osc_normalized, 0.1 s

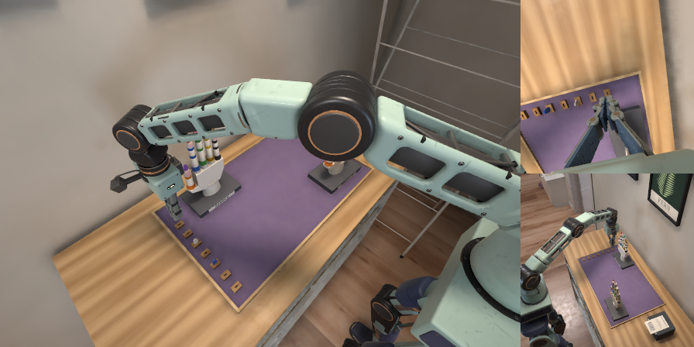R 644 307 75, 1 0 -100, 100 1 1, 1. Base. Camera 219 416 658, 47 -47 -75, -71 -71 0

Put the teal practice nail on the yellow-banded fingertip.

[-0.025, -0.065, 0.133, 0.000, 0.000, 0.000, 1.00, 0.000, 0.000, 0.000]
